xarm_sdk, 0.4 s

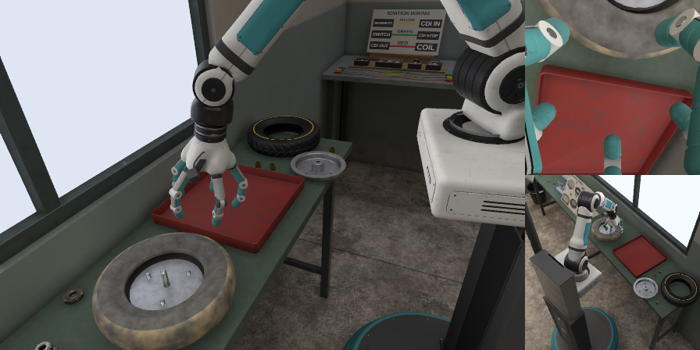R 592 193 183, 18 6 -98, 67 -74 8, 110, tips 0 -63 147, 59 -20 147, 37 51 147, -37 51 147, -60 -19 147. Base. Camera 289 758 611, 26 -82 -51, -96 -26 -6
arm.set_servo_cartesian([592.4, 192.9, 182.9, 175.2, -10.1, 43.0])
arm.set_gripper_position(591)
arm.move_thumb(0.0, -63.1, 146.6)
arm.move_index(59.4, -19.5, 146.7)
arm.move_middle(36.9, 50.9, 146.6)
arm.move_ring(-36.9, 50.8, 146.8)
arm.move_little(-59.7, -19.4, 146.8)
base.move(0.0, 0.0, 0.0)

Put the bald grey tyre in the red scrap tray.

arm.set_servo_cartesian([624.0, 282.5, 182.2, 179.4, -1.7, 38.1])
arm.set_gripper_position(592)
arm.move_thumb(0.0, -63.5, 146.5)
arm.move_index(59.7, -19.7, 146.7)
arm.move_middle(37.1, 51.2, 146.6)
arm.move_ring(-37.1, 51.2, 146.7)
arm.move_little(-60.6, -19.8, 146.7)
